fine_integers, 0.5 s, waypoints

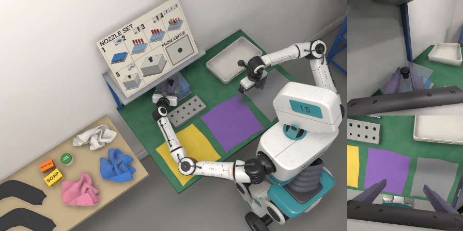R 370 -24 175, 0 0 -100, 0 -100 0, 128. L 726 226 109, 64 -70 -32, -74 -67 0, 29. Base. Camera -244 720 1763, 42 -20 -88, -58 -81 -9
37030,-2416,17507,-31399,-7,-23,12800,72551,22588,10905,20317,-9037,14649,2872,0,0,0

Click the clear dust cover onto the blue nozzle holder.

37140,-2378,17468,-31407,-7,4,12800,72470,22543,10342,20576,-9188,14375,30,-4,-2,-2
